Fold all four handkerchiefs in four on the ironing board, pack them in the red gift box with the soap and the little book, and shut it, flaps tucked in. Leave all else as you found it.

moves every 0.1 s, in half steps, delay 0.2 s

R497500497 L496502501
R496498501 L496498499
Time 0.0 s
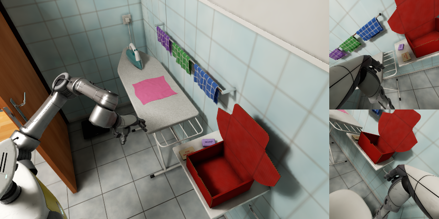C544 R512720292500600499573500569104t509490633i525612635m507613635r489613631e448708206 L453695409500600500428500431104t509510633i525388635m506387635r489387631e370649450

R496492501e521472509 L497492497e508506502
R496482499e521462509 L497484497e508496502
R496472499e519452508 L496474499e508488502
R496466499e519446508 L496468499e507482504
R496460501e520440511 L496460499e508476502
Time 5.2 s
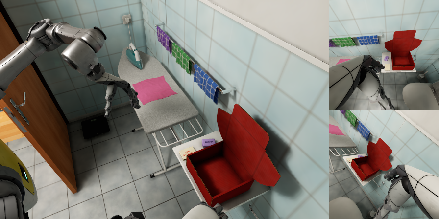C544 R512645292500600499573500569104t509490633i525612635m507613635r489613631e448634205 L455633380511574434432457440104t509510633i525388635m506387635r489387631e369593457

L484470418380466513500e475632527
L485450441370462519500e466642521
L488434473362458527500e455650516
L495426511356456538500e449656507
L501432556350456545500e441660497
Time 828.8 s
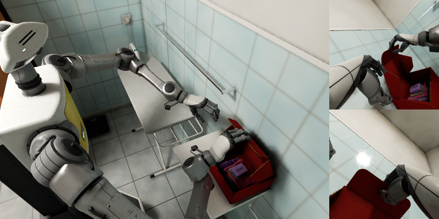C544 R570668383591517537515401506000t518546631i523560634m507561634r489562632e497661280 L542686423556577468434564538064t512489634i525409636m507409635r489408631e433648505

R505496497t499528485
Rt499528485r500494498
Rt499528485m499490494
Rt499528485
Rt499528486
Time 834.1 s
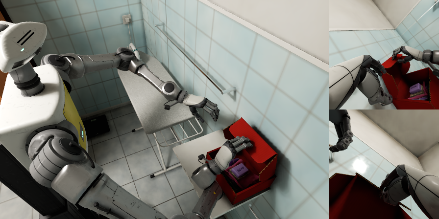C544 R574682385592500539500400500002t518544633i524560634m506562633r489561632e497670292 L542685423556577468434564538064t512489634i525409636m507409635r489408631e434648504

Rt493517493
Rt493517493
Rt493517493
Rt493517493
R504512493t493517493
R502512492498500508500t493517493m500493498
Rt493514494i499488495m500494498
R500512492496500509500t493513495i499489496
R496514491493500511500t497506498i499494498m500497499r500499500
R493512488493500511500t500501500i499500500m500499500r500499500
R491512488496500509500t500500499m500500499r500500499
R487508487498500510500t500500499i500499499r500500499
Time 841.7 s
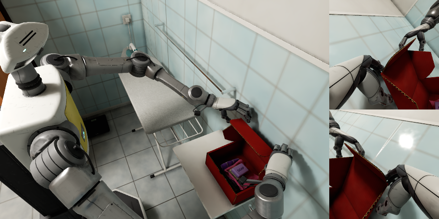C544 R596681363536577553544436563065t512510634i525592635m507592635r489592632e491669280 L575681415560577477429564528064t512489634i525409636m507409635r489408631e456643481

R494502501 L497496487
R489502504t500501500i500499500r500499500 L496496481
R485504505m500499500 L493498478i500501500
R481508504500500498500m500500501 L489500475i499500500r500501500
R479508503i500499500m500499500 L487504476t500496500i500502500m500502500
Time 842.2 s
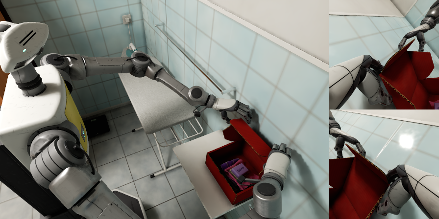C544 R594682365536577553544436563064t512511634i525591635m507591635r489592632e490670279 L575682413560577477429564528064t512489634i525409636m507409635r489408631e457643480

R479510501r500499500 L487506478498502500500t500499500i500501500m500501500
R480512499t500505500i500497500m500499500 L486508480t500496500i500502500r500501500
R482514498t501510500i499495500m500498500 L486508482t500490499i500505499m500503499r500506500
R484512496t501514499i499493500m500496500 L486508482t500493500i500503500m500502500e498520489
R487510495t500498500i500502500m500499500 L489506485t500501500i500498500m500499500r500499500e496520491
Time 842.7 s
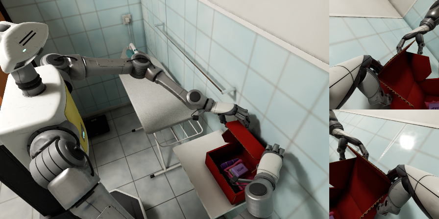C544 R589684366537576553543436563059t512514634i525588635m507590635r489591632e487672277 L573684409560577476429564529059t512487634i525412635m507411635r489411631e456645480

Rm500501500 L492500490
Rt499493500i501504500 Lt499503499i500498500
Ri500501500
hold
R499502496 Lt500499500
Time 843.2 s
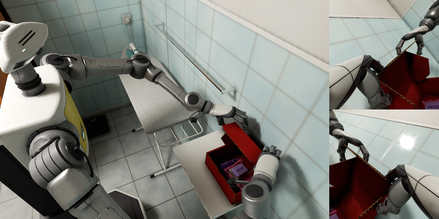C544 R588686365537576553543436563063t512510634i525590635m507589635r489591632e486673276 L571685408559577476429564528064t512490633i525410635m507410635r489410631e456645480

R499502496500500500500
Rt500501500 Lt500498500
Lt500497501
Rt500502500
L497494493t501496500
Lt501496500
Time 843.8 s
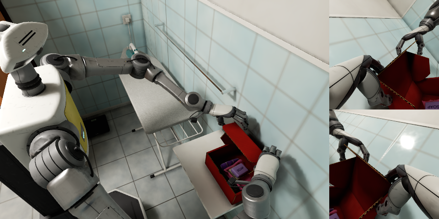C544 R588686365537577553543436563063t512510634i525590635m507589635r489591632e486673276 L571685408559577476429564528063t512490634i525410635m507410635r489410631e457644480

Rt500502500
Rt500502500
R497500497
Rt500502500 Lt501496500
hold
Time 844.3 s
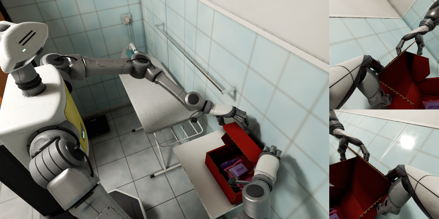C544 R588686365537577553543436563062t512511634i525590635m507589635r489591632e486672276 L571685408559577476429564529062t512489634i525410635m507410635r489410631e457644480

R495504497 L494500492
R491506494 L490504491
R485512492 L484508488500498498500
R480516489 L481514485
R478522489501500502500 L477520484
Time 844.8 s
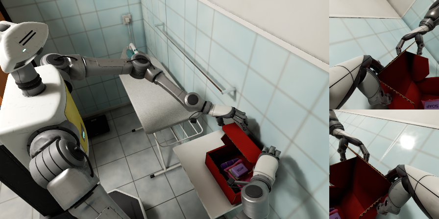C544 R587687365537577553543436563061t512512634i525590635m507589635r489591632e485673276 L570687407560576476429564528061t512487634i525410635m507410635r489410631e456645480

R478522489 L477520484502500500500
R478524491 L479520485
R478524491 L479522485t500499500
R480526489 L478524487
R482526490 L480524487t500500501
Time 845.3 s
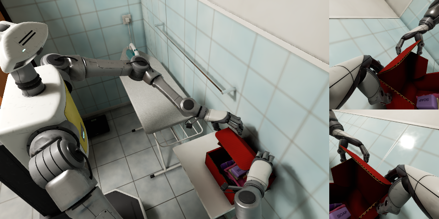C544 R581693363536577553544436563061t512512634i525590635m507589635r489591632e479677273 L565693405560577477429564529060t513486634i525410635m507410635r489410631e454649480

R482528490 L482524488t500501500e488534491
R484528490 L482524490e487534493
R488522491 L486518491e490532491
R491516494 L490512491e492528492
R495508497 L495504495e494520492
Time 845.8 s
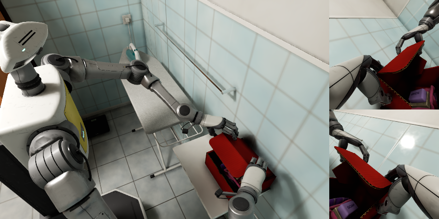C544 R577699361536577553544436563061t512513634i525590635m507589635r489591632e475681273 L561699403560577477429564529061t512487634i525410635m507410635r489410631e452655480

Le495516495
L497498495
hold
Rt500500499i500501500m500501500 L497496495t500501500
R499500494 L494496499
R500498490t500499500 L491496504
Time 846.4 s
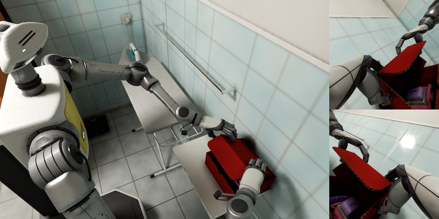C544 R577700361536577553544436563061t512513634i525590635m507589635r489591632e474682273 L561700403560577477429564529061t512488634i525410635m507410635r489410631e452656480

R500494484t500497500i500502500m500502500r500502500 L490496508
R496488481t500499500i501500500m500501500r500501500 L489496510498500500500
R488478481t499496500i500503500m500503500r500503500
R479466483t500499500i500501500m500501500r500501500
R475458484t499497500i500503500m500503500r500503500
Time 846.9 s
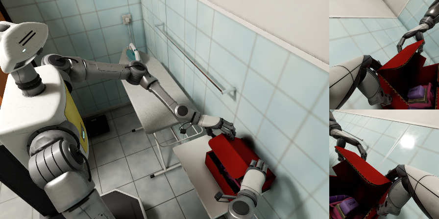C544 R576697358536577553544436563065t512510633i525592635m507592635r489592632e474680270 L559700406560577476429564528062t512488634i525410635m507410635r489410631e450656482

R476454486t500500501i500501500m500501500r500501500
R478450491t499497500i500503500m500503500r500503500e512472484
R478448497t500500501i500501500m500501500r500501500e516468485 L497498497i500502500
R479450503t500497500i500503500m500503500r500503500
R478456507t500499500i500501500m500501500r500501500
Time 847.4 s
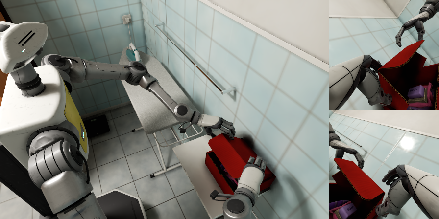C544 R571685356537577553544436563072t511507634i525595635m507595635r489595632e472671261 L559700406560577476429564528062t512488634i525410635m507410635r489410631e449656482

R479472511t500498500i500502500m500502500r500502500 L497496495
R476490515
R475500521
R471506528
R470512532 Li500502500
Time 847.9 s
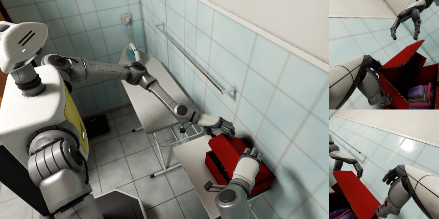C544 R565678359536577553544436563076t511505634i525597635m507597635r489598632e474664256 L559700406560577476429564528062t512488634i525410635m507410635r489410631e449656482

R472516532
R478516526
R484512517
R490508506
Li500502500
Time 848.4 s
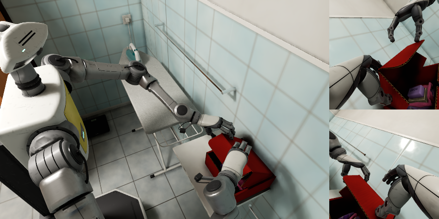C544 R559681368537577553544436563076t511505634i525597635m507597635r489598632e476661256 L559700406560577476429564528062t512488634i525410635m507410635r489410631e449656482

hold
R499502496t500499499
hold
R499504496
R501506496500502498500
R503510497
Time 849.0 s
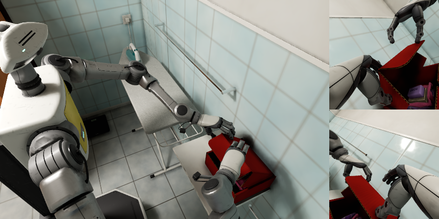C544 R559682369536577553544436563076t511505633i525597635m507597635r489598632e476661256 L559700406560577476429564528062t512488634i525410635m507410635r489410631e449656482

R503514497t500500501
R505518497
R505520497
R506520499
R506520499t500499500
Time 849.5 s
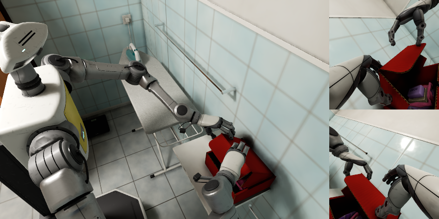C544 R560686369537577552544436563076t511505634i525597635m507597635r489598632e475665258 L559700406560577476429564528062t512488634i525411635m507410635r489410631e449656482

R508520500 Li501500500
R508520500 Li500499500
R510518500
R510518502
R512518503
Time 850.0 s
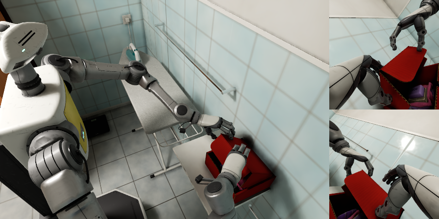C544 R562691370537577553544436563076t511505634i525597635m507597635r489598632e474671262 L559700406560577476429564528062t512488634i525411635m507410635r489410631e449656482

R512518501t500499499
R512518501
R512516503
R510516502
R508516500
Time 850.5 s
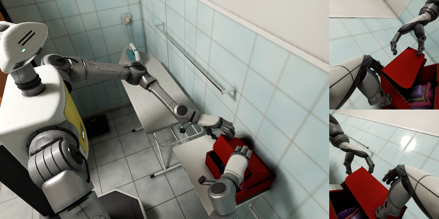C544 R565694371537577552544436563078t511503633i525597635m507597635r489598632e475675267 L559700406560577476429564528062t512488634i525410635m507410635r489410631e449656482

R506512499t500501501
R504508499
R502506499
hold
Rt500501500
